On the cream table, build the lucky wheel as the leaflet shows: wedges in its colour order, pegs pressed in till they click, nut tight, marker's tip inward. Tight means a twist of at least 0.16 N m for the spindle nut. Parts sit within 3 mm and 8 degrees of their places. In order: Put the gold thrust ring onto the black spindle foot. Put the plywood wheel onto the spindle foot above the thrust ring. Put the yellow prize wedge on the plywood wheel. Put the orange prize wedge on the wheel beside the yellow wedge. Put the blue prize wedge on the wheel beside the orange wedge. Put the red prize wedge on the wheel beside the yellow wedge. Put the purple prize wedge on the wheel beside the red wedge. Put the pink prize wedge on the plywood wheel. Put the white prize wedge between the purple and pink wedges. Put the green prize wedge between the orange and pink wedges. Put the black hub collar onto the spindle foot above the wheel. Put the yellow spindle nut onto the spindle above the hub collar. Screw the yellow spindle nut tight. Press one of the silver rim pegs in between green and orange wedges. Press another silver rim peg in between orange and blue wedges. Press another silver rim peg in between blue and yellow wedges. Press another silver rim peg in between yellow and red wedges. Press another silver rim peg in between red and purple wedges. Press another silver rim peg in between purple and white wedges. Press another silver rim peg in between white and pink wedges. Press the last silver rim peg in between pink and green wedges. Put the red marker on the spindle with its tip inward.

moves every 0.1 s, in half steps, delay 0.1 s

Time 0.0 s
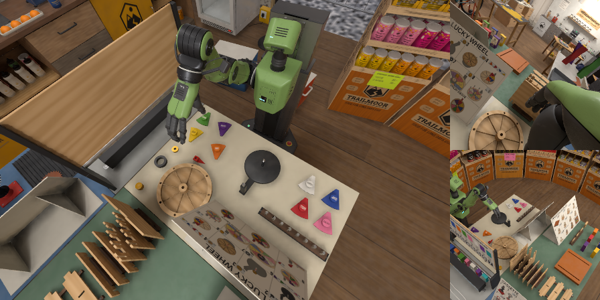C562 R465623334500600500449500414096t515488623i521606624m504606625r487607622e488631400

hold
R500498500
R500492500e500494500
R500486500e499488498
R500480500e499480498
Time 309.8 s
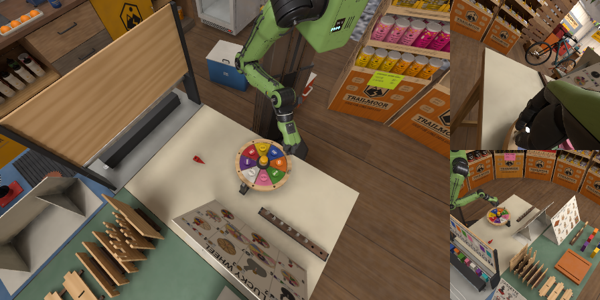C562 R551692348495599489534491406004t515538624i524556625m506559625r490540559e512657440

R503500488m500495498r500501498
hold
Ri499496498r500501499
Rr499501499
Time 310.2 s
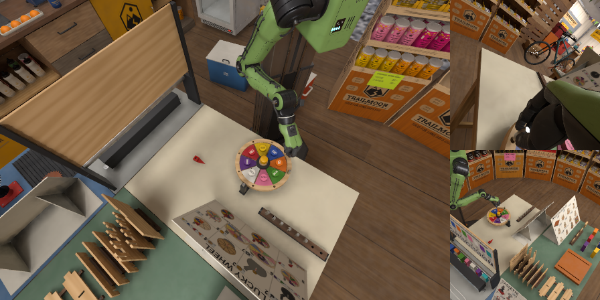C562 R552692345494599489533491406004t515538624i524556625m507559625r490542556e513658438

hold
Rm499494498r500501500
Rt501514495i499494498m499492496
R503502504499498502500t502518493i498492497m499490495
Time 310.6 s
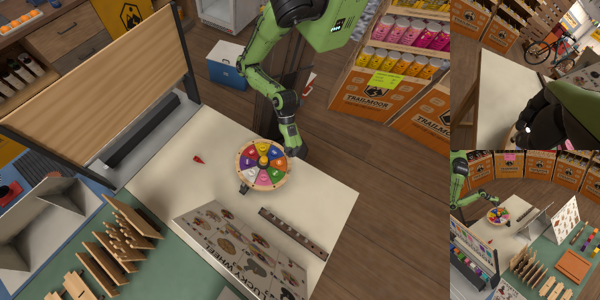C562 R552692345494599489533491406004t515538624i524556625m506559626r489543556e513658438

R503506504499496502500
R503510504
R499508502
R496504498
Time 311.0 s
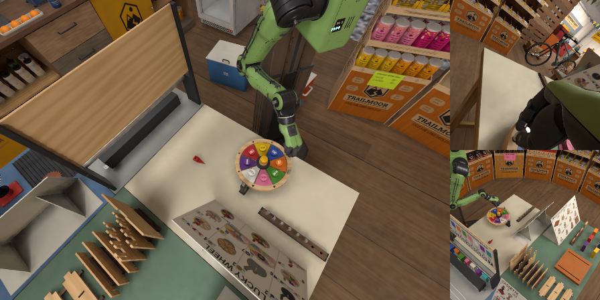C562 R553693346494599488535491407003t515539624i523555625m506558625r490543556e514658439

R493502497500502500500
R493502497
R498502499t500514495i499494498m500491496
R504504502500498500500t500516494i499493498
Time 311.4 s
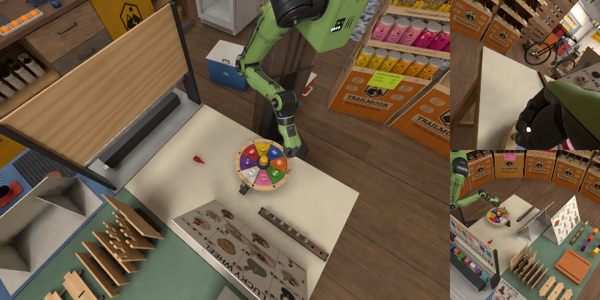C562 R552694346494599488534491406002t516539624i523554625m506558625r490543556e512658438

R504504502
R502504501
hold
Ri498494497m500490495
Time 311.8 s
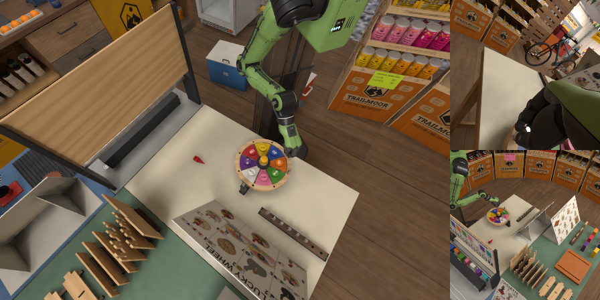C562 R552694346494599488534491407001t516539624i524554625m506558625r490543556e513658439

hold
hold
R500506500
R500512500
